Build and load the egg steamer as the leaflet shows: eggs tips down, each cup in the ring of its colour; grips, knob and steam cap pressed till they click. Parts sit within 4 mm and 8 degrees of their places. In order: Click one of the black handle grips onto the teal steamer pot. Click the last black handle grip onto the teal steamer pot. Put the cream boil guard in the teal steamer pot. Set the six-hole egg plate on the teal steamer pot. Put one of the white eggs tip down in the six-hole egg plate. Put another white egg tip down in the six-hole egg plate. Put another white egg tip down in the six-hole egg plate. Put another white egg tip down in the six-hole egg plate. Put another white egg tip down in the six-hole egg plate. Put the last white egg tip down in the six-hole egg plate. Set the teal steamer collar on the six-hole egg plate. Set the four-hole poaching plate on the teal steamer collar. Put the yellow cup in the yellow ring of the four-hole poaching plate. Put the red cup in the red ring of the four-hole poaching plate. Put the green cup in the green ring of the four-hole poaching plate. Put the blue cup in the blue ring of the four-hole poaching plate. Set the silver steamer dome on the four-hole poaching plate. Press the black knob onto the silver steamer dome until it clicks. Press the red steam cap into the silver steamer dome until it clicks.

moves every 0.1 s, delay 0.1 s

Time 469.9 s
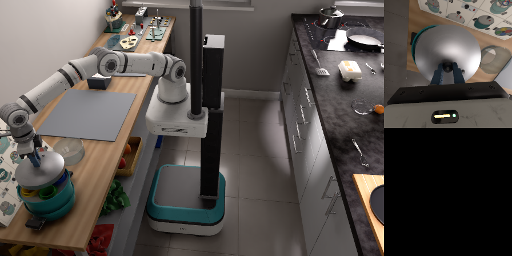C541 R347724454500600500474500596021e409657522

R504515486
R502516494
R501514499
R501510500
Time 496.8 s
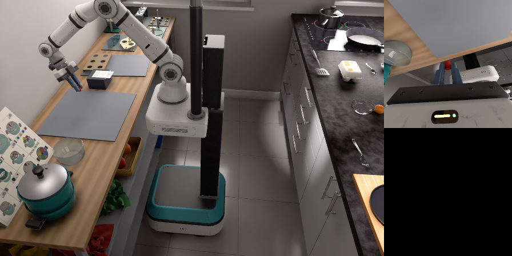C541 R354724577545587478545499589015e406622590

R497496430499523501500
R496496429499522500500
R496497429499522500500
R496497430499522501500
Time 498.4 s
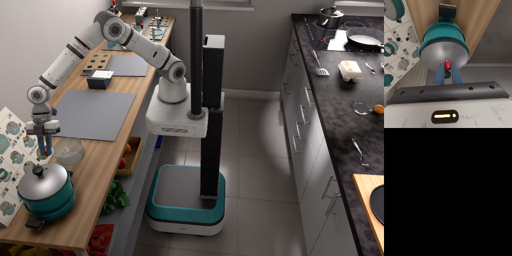C541 R351723463500587450600500501015e414629545

hold
R499500499500500500500
hold
R500501499
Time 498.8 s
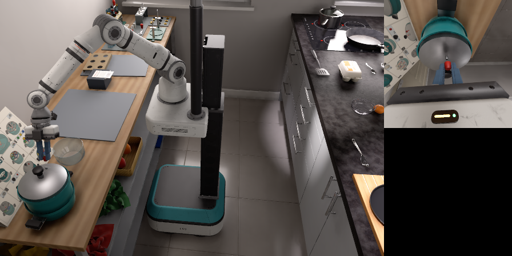C541 R351724461499587450600500499015e414630544

R500504496
R499509492
R498514491499500501500
R498516492
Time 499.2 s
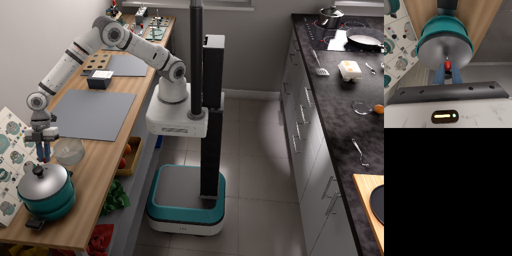C541 R350727459499587450600500499015e413632542

R499513496
R500510499
R500505500
hold
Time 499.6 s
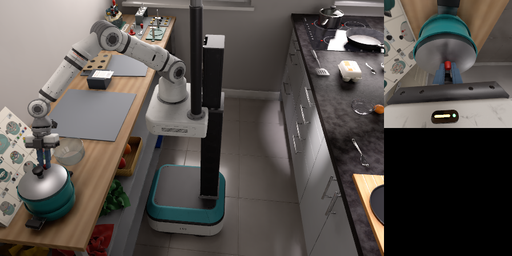C541 R350732458499586449600501499015e412635540

hold
R500506499
R500510499
R500514498
R500518498
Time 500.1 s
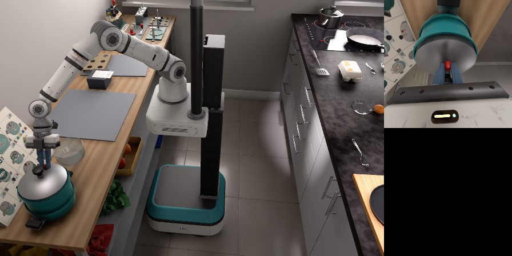C541 R350732458498586448600501499015e411635540

R500518497
R500517497
R500512498
R500507499
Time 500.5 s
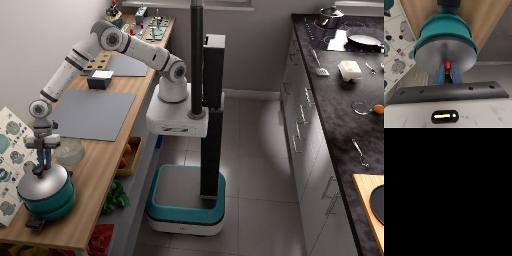C541 R350732458498585448600501499015e411635540

R500503500
R500500500
hold
hold
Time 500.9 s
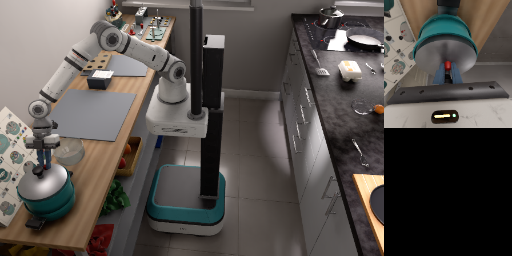C541 R350732458499586449600501499015e411635540

R500500500501500500540
R500500500501500500540
R500500500500500500540
R500499500500500500540
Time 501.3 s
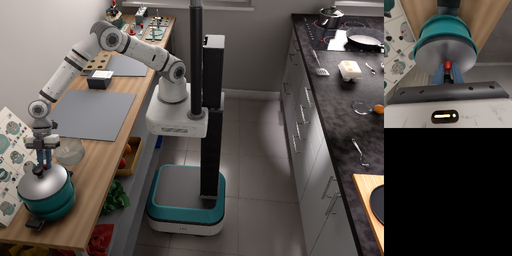C541 R350732458499586449600501499023e412635540

R500499501500500500537
hold
hold
hold
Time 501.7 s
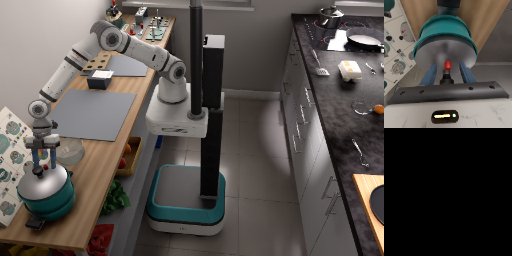C541 R350732458499586449600501499063e412635540

hold
hold
R500496502
R501490506
R504479510504500499500
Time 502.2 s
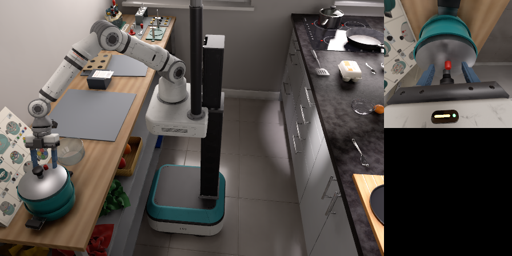C541 R350730459499586449600501499064e412633541

R509468513512500499500
R513460515519500500500
R515455516524500500500
R514456517525500500500
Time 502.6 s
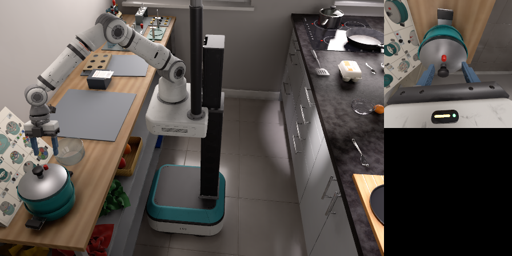C541 R354716464499595467600500499064e417628543

R513462516522501500500
R512472513517501500500
R510485510512500499500
R506495506507500499500
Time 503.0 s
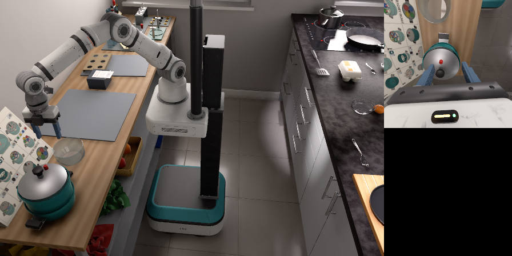C541 R360701471499600497600501499064e423627540

hold
R501500501
hold
hold
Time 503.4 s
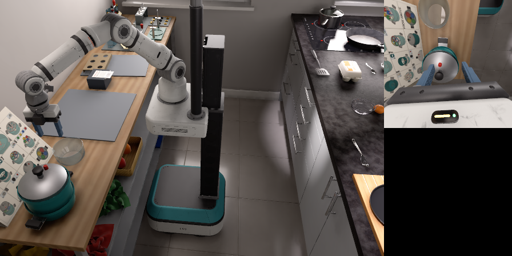C541 R361701472500600500600500498064e423627539

hold
hold
R501501499
hold
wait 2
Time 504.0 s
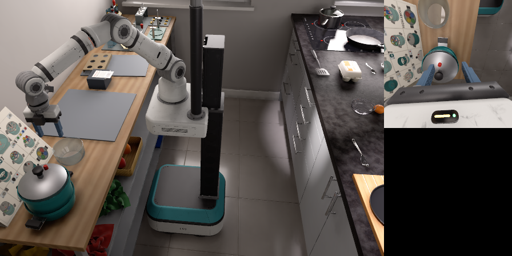C541 R361702472500600500600500498064e423627539

hold
hold
hold
hold
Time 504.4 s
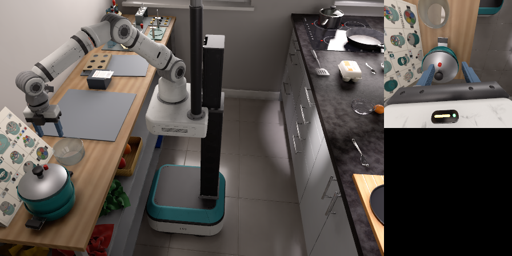C541 R361702472500600500600500498064e423627539

hold
hold
hold
hold
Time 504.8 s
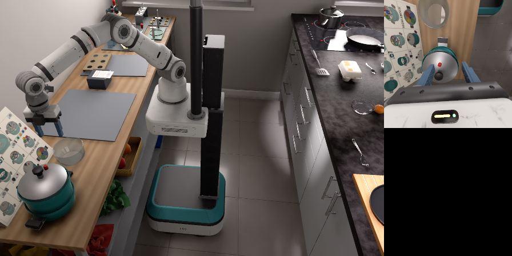C541 R361702472500600500600500498064e423627539

done
